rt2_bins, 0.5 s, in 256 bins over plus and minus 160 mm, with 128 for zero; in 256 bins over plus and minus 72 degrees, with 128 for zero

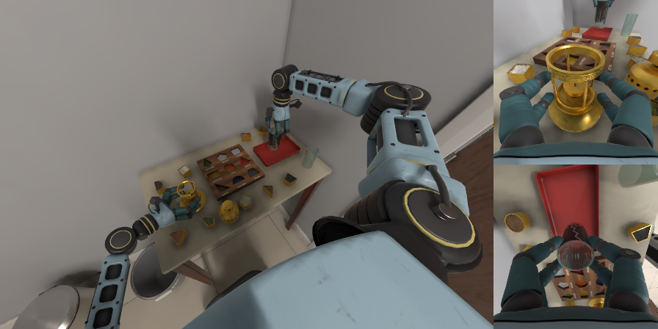R 512 -447 133, 0 1 -100, -98 20 1, 32, tips 19 -24 130, 19 24 131, -19 24 131, -19 -25 130. L 476 -25 49, 34 -90 -27, -94 -35 0, 68, tips 18 42 131, 19 -42 131, -19 -42 131, -19 43 131. Base. Head -33 50. Camera 118 -44 587, 53 -35 -77, -54 -84 0

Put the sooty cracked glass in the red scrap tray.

0 128 129 127 128 128 128 215 128 128 128 128 128 128 128 128 128 128 128 128 128 128 128 128 128 128 100 128 128 128 128 128 128 128 128 128 128 128 128 128 128 128 128 128
